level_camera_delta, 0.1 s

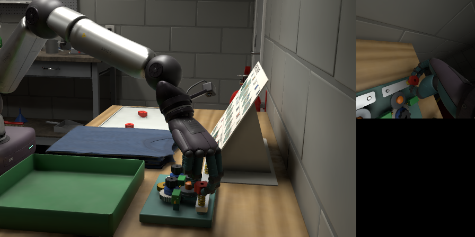R 52 327 795, 0 100 2, 59 1 -81, 23, tips 15 28 124, 24 67 126, 7 66 125, -10 41 60, -21 40 55. Base. Camera 412, 0 24 97, 100 -2 0

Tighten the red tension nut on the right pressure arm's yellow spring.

R501499501499567501485t502511497i499494499m500493498r499500498l500501498 B500500500
